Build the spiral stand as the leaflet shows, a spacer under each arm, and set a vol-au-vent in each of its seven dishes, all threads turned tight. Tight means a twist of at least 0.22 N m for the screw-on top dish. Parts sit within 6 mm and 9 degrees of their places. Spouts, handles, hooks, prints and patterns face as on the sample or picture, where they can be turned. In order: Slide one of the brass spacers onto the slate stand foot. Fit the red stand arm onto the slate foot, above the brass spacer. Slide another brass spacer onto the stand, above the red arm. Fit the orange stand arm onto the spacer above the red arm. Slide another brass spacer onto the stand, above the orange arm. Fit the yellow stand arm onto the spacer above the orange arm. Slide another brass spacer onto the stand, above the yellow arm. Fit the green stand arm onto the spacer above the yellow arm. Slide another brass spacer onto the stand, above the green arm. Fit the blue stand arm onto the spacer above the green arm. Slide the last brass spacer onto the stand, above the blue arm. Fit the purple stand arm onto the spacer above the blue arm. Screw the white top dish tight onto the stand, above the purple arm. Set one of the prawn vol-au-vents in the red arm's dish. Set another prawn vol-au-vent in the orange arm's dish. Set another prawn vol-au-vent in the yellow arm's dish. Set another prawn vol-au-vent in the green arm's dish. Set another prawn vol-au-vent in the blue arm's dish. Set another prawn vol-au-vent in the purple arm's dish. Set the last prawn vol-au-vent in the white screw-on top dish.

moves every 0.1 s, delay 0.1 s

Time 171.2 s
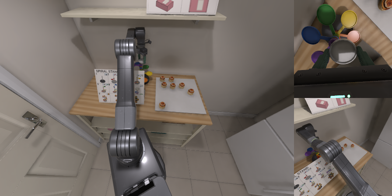C550 R482626469501600500563499422068e469563377 E476550

R492498510
hold
hold
hold
R500499499
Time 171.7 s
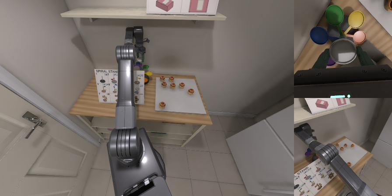C550 R480626472500600500563500422068e468568379 E476550

hold
R499502498
R499506498
R499508499
R499507499
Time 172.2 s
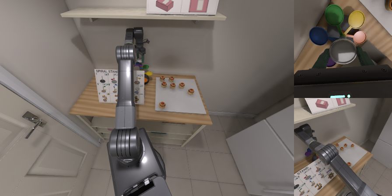C550 R480629472500600500563500422068e468569380 E476550

R499505498
R499504498
hold
R500500499
hold
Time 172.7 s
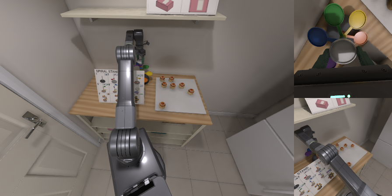C550 R480631472500600500563500422068e468569380 E476550

hold
R500499499500514500500
R500499499500530500500
R500499499500541500500
R500499499500548500500
R500499499500551500500
